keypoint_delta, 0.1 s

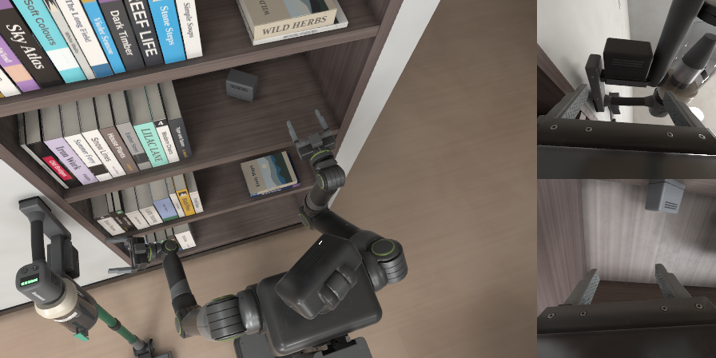R 158 1029 678, -35 -1 94, -92 19 -34, 82. L -488 1403 341, -87 -45 -20, 31 -18 -93, 110. Camera 2300, 4 91 42, 100 -5 0

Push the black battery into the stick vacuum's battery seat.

done
